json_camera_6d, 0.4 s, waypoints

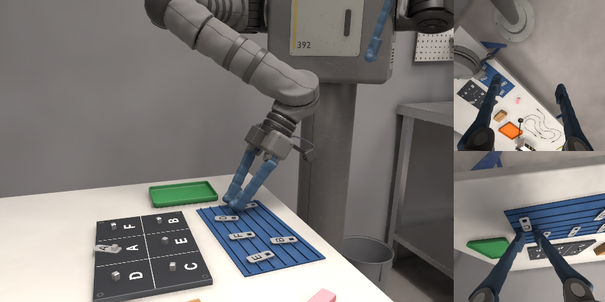R 16 101 774, -50 86 4, 36 25 -90, 18. L 310 -157 634, 0 96 27, 83 15 -53, 124. Camera 1128, 0 -96 -27
{"right": {"position": [0.016, 0.101, 0.774], "rotation": [0.786, 0.441, 0.433, 0.358, 0.246, -0.901], "gripper": 0.018}, "left": {"position": [0.310, -0.157, 0.634], "rotation": [0.551, -0.225, 0.804, 0.835, 0.147, -0.531], "gripper": 0.124}}

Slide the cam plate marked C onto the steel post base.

{"right": {"position": [0.016, 0.101, 0.774], "rotation": [0.783, 0.444, 0.435, 0.360, 0.246, -0.900], "gripper": 0.012}, "left": {"position": [0.311, -0.156, 0.634], "rotation": [0.551, -0.225, 0.804, 0.835, 0.147, -0.530], "gripper": 0.124}}
